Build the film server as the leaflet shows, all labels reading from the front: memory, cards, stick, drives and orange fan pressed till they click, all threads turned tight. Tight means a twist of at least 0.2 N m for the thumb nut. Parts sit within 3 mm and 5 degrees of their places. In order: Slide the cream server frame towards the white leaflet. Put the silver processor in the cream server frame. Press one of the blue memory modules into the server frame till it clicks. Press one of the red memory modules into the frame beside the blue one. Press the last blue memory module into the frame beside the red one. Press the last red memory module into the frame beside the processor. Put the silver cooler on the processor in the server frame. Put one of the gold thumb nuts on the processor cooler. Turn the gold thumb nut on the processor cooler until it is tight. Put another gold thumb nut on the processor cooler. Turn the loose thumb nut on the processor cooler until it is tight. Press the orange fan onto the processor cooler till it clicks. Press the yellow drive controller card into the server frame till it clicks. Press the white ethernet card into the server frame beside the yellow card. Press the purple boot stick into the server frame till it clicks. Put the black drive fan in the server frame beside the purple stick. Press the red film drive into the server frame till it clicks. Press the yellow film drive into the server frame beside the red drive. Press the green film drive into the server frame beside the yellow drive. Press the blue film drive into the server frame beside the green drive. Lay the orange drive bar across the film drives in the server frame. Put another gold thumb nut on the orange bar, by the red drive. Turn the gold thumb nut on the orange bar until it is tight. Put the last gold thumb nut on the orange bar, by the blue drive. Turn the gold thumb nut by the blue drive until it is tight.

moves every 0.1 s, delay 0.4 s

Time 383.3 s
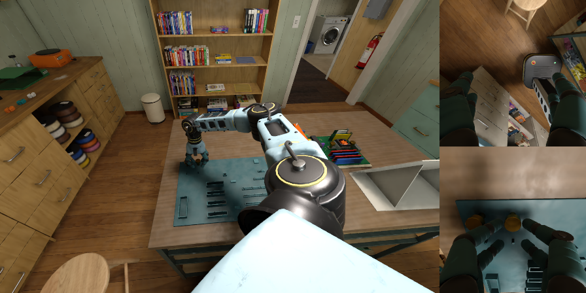C544 R475654380501600492600500508023t519480630i519519630m481518630r481481630e535570346 L399608191500600500558500582112t519566631i519434631m481434631r481566631e432556122 E445544

Rt500507499i500490498m500493498r500506498
Rt500514496i500482493m500485493r500513493
Rt500516494i500477490m500480490r500518490
Rm500485492r500514493
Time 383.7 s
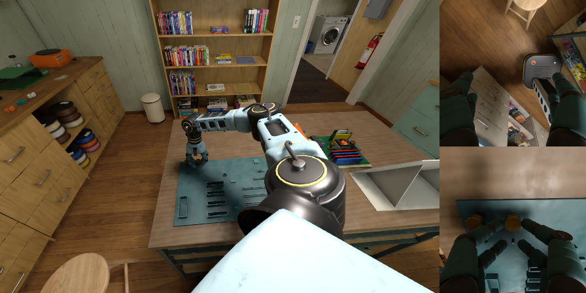C544 R475654380501600492600500508025t519479631i519520631m481515631r481484631e535570346 L399608192500600500558500582112t519566631i519434631m481434631r481566631e432556122 E445544

Rt500515494i500477490
Rm500489495
hold
hold
